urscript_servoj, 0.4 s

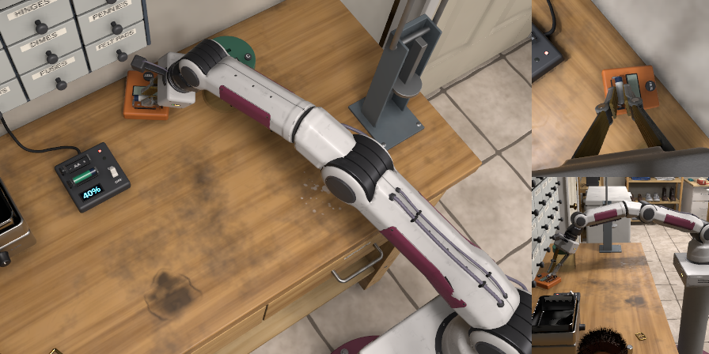R joints -18 64 35 4 50 -47, 829 274 72, 48 22 -85, 80 -50 33, 12. Camera 73 590 1319, 33 -30 -89, -56 -83 8
servoj([-0.3075, 1.1084, 0.6076, 0.0775, 0.8718, -0.8139])
rq_move(234)

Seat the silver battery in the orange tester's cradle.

servoj([-0.3073, 1.1130, 0.6432, 0.0800, 0.8322, -0.8180])
rq_move(242)
